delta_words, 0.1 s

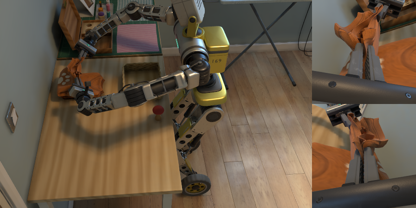R -403 1132 1422, -15 3 -99, -78 -62 10, 3. L -392 1138 1264, -33 3 94, 74 63 25, 6. Base. Camera 1271, 0 72 69, 100 0 0

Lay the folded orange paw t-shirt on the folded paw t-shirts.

R right 9 down 9 tipaway 3 ccw 4 tipleft 5 close 3 L right 9 down 8 away 1 tipnear 4 cw 3 tipleft 5 open 1 B500500500
